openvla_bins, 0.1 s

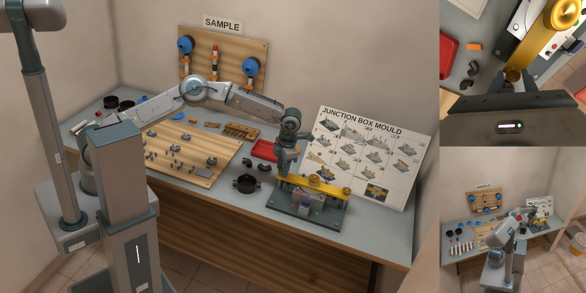R 241 89 1454, -4 82 58, 24 57 -79, 40. Base. Camera 1868, 4 -81 -58

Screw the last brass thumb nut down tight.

128 128 128 131 95 104 94 128 128 128
